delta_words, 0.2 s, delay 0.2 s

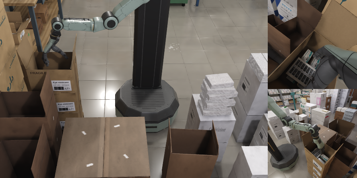R -497 1149 1612, 35 93 -4, -93 35 -11, 115, tips 20 -16 146, 27 128 147, 5 129 148, -16 129 144. Camera 1961, 2 65 76, 100 -3 0

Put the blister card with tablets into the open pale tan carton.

R right 14 up 88 near 4 tipright 1t499500500i500500500m500499500r500500500
